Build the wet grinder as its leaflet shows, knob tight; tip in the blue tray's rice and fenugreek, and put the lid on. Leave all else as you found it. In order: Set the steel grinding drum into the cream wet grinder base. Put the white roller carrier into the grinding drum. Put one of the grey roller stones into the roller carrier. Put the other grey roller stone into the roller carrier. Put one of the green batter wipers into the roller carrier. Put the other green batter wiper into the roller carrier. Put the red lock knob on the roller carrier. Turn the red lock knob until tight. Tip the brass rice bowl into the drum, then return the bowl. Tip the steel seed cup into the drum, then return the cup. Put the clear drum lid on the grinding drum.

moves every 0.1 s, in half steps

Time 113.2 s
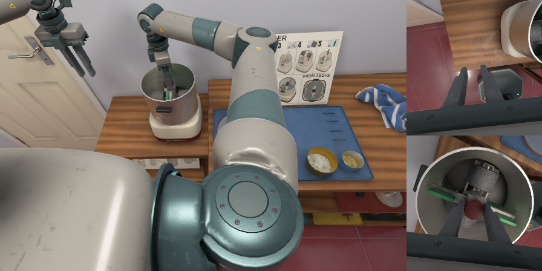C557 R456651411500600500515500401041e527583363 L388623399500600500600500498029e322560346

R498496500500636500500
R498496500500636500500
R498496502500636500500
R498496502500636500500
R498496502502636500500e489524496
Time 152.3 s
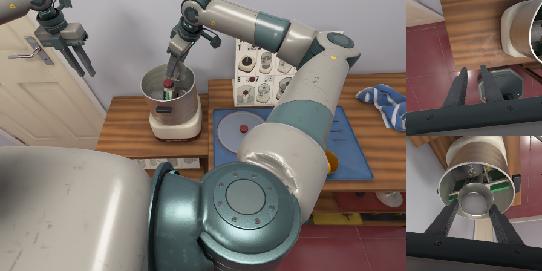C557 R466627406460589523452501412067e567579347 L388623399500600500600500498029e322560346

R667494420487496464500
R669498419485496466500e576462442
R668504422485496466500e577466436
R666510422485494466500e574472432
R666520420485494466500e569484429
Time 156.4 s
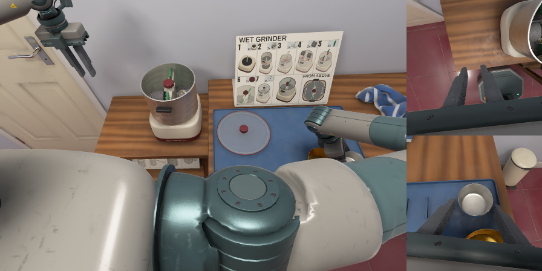C557 R624683335562577485476500403082e611581285 L389623399500600500600500498029e322560346

R458416515502498510500
R421418532504498518496
R381440548505498525500
R355468562506498529496e486500554
R340486567507498533500e479510569
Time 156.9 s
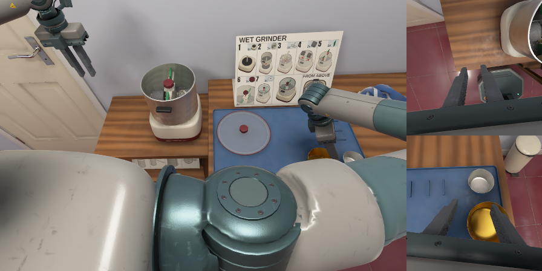C557 R604671344551585488477500403071e611577285 L389622399500600500600500498029e322560346

R334492570507498533496e475512578
R334494568507498535500e471514579
R333494570507498535496
R334494568507496535500
R332492568507498537496
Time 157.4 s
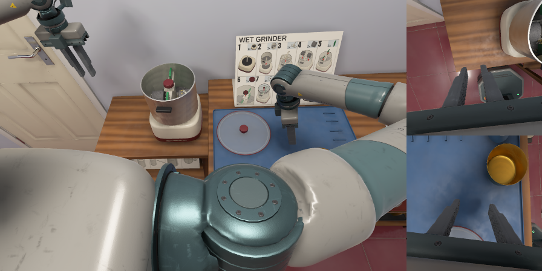C557 R570670358529596493479499402059e605579300 L389622399500600500600500498029e322560346

R332492568509498537500
R336492567509498535497
R347492563509498533500e455520572
R366492555506496529500e460514563
R393492544505498524500
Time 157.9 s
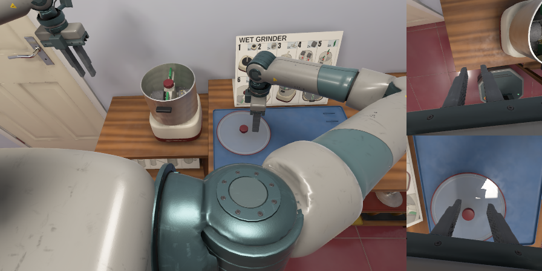C557 R539669372506600498481500402056e597584315 L389623399500600500600500498029e322560346

R423494532505498517500
R454496515
R479496506
hold
R498498498500500502500
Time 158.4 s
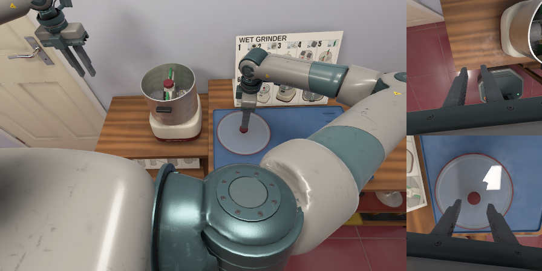C557 R531668375500600500481500402056e594585319 L389623399500600500600500498029e322560346

R500498498
hold
hold
R500514498
R502534498
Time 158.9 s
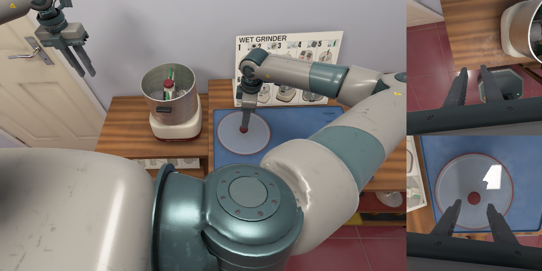C557 R531669375500600500481500402056e594585319 L389623399500600500600500498029e322560346

R502554500
R502564500
R500560500
R500552498
R500542498
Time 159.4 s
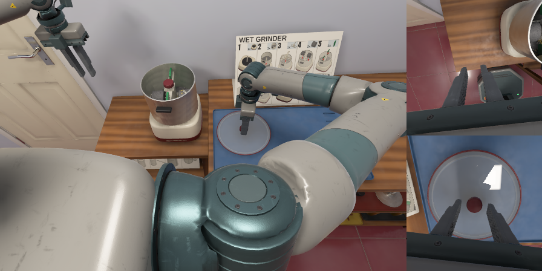C557 R532680375500600500481500402056e592590319 L389623399500600500600500498029e322560346

R500538498
R500526498
R500514498
hold
R500500498500500500460
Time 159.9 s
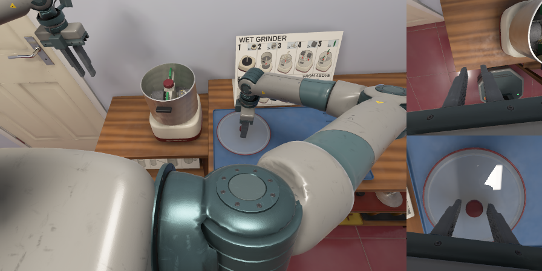C557 R532686375500600500481500402056e591593319 L389623399500600500600500498029e322560346

R500498498500500500460
R500498498500500500460
R500500498500500500490
R500498498500500500490
R500498498500500500490
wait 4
R500472498
R498440498
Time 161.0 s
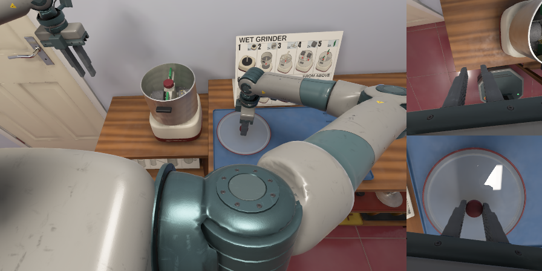C557 R532686375500600500481500402035e591593319 L389623399500600500600500498029e322560346

R489398504
R477368509e502444520
R460352516e489438537
R445350523
R432352528
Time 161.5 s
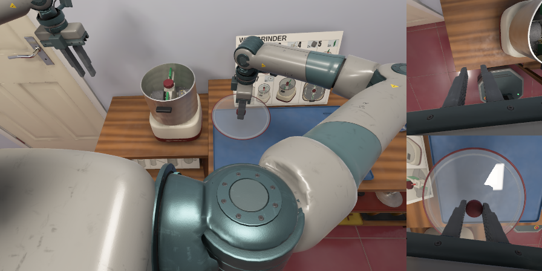C557 R526658378500600500481500402035e592582323 L389622399500600500600500498029e322560346

R421358534
R406376541
R389400549
R371434556
R359462561
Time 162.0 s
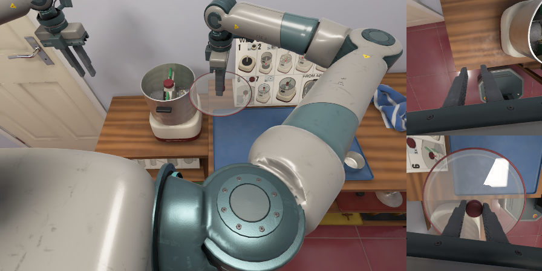C557 R504637388500600499481499402035e578574339 L389623399500600500600500498029e322560346

R354482566e368490596
R350492567
R350496567
R352498564
R361500560
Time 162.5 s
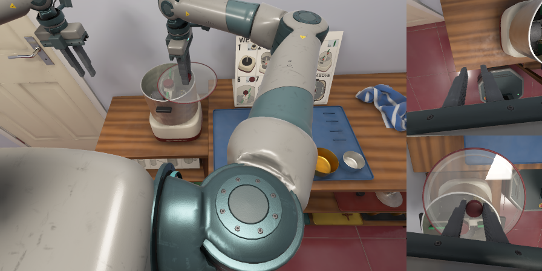C557 R474636402500600499481499402035e550572357 L388623399500600500600500498029e322560346

R376502555
R401504546
R425504535
R455504521
hold
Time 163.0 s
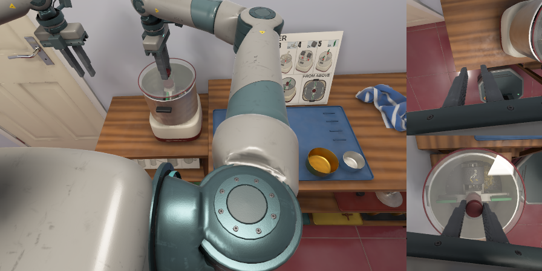C557 R456637410500600500481500402035e528572364 L388623399500600500600500498029e322560346

hold
hold
hold
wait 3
R504496497
R505496497
